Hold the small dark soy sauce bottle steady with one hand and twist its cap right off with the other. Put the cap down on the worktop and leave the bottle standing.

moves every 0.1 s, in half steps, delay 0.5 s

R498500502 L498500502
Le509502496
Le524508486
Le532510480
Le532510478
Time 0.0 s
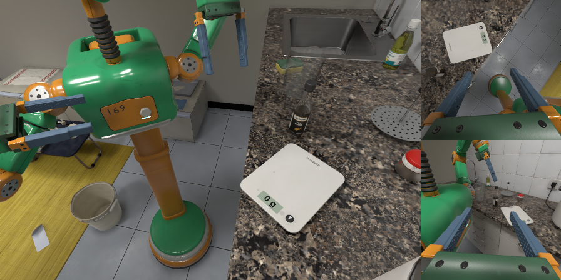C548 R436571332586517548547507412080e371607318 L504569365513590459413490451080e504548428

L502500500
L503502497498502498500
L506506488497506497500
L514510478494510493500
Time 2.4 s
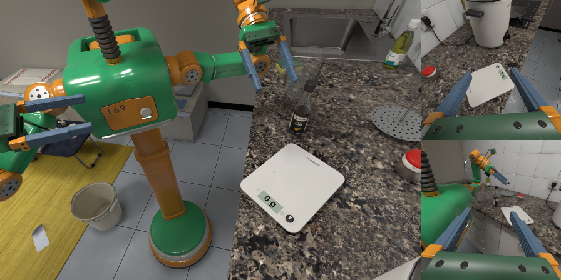C548 R436571332586517548548507412080e370607318 L534577362531554421407499463080e526594418

L517540584497474497500e419548541
L513542583497474497500e410542537
L508544580497474497500e409540525
L505542575497476497500e417534513
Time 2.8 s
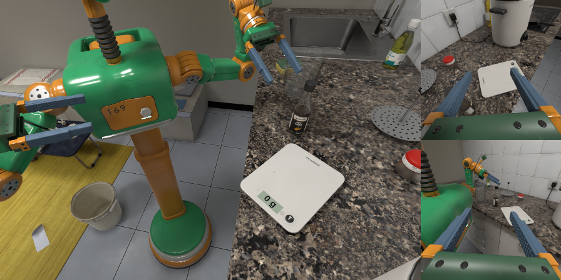C548 R436571332586517548548507412080e370607318 L542583380545547424414499448080e515605428

L503536559498480498500e430524506
L501526543500484498500e446514504
L499516525500490500500e464506504
L499508513500494500500e479500505
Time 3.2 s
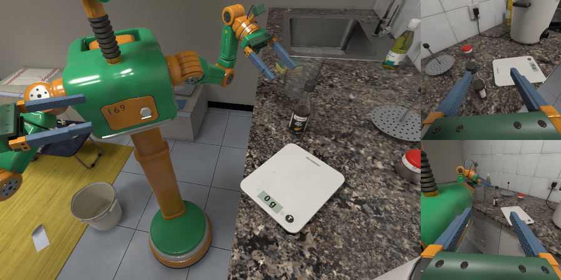C548 R436571332586517548548507412080e370607318 L546592397560543432425500433080e497615434

Le490498502
hold
L500500500
hold
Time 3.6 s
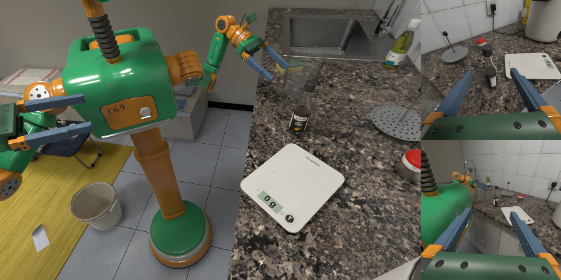C548 R435571333586517548547507412080e370607318 L546597407568541439434500425080e485619435

hold
L502504498e494500501
L505510495e488502501
L511520487e487508495
L520532479e493516485
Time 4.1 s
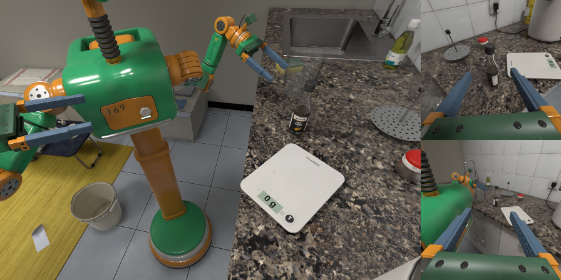C548 R436571332586517548547507412080e370607318 L547598408569541440434500424080e484619435

L529544473
L534552470
L536556467
L536556467
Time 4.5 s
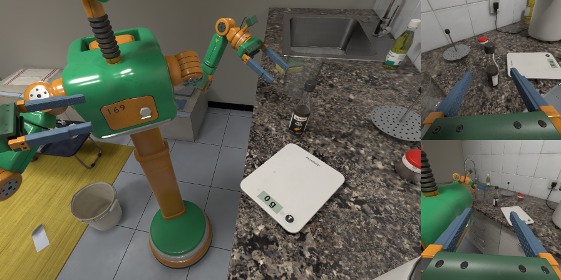C548 R435570333586517548547507412080e370607318 L548600407569541440435500424080e482620435

L536554469500500500500
L536554469
L534554470
L532552470
